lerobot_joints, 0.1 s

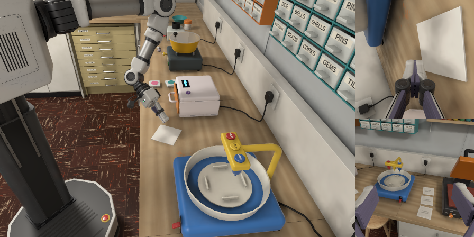R joints 161 55 117 61 -41 37, 544 -280 472, 54 84 -7, 84 -53 10, 96. L joints 102 69 131 -48 65 48, 385 416 65, 84 -7 -54, -54 4 -84, 0. Torso joints 788. Camera 911 -186 709, -47 62 -63, 78 62 3
{"right_j1.pos": 161.1, "right_j2.pos": 54.8, "right_j3.pos": 116.9, "right_j4.pos": 61.3, "right_j5.pos": -40.7, "right_j6.pos": 36.7, "right_grip.pos": 100, "left_j1.pos": 102.5, "left_j2.pos": 68.7, "left_j3.pos": 130.7, "left_j4.pos": -48.1, "left_j5.pos": 65.4, "left_j6.pos": 48.1, "left_grip.pos": 0, "t1.pos": 788.4}

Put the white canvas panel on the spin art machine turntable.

{"right_j1.pos": 161.4, "right_j2.pos": 55.0, "right_j3.pos": 117.1, "right_j4.pos": 61.0, "right_j5.pos": -40.5, "right_j6.pos": 36.8, "right_grip.pos": 100, "left_j1.pos": 93.8, "left_j2.pos": 57.0, "left_j3.pos": 126.5, "left_j4.pos": -46.7, "left_j5.pos": 75.0, "left_j6.pos": 57.3, "left_grip.pos": 0, "t1.pos": 788.3}
